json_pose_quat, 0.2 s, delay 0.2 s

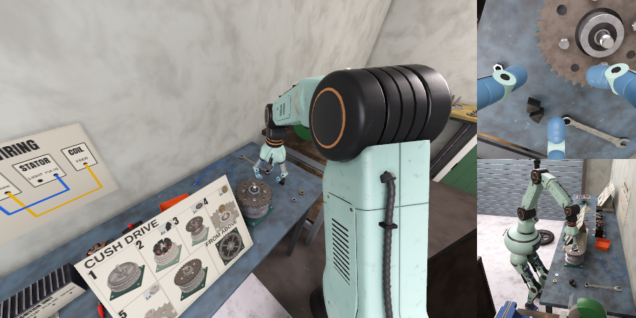R 446 -175 1046, 0 -1 -100, 96 27 0, 58, tips 0 -37 147, 32 19 146, -32 18 147. Base. Camera 49 171 1534, 69 -36 -62, -46 -89 0
{"arm": {"position": [0.446, -0.175, 1.046], "rotation": [0.005, 0.603, 0.798, -0.002], "gripper": 0.058, "thumb": [0.000, -0.037, 0.147], "index": [0.032, 0.019, 0.146], "middle": [-0.032, 0.018, 0.147]}, "base": [0.000, 0.000, 0.000]}

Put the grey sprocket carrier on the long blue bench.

{"arm": {"position": [0.455, -0.116, 1.024], "rotation": [0.002, 0.602, 0.798, 0.001], "middle": [-0.032, 0.019, 0.147]}}
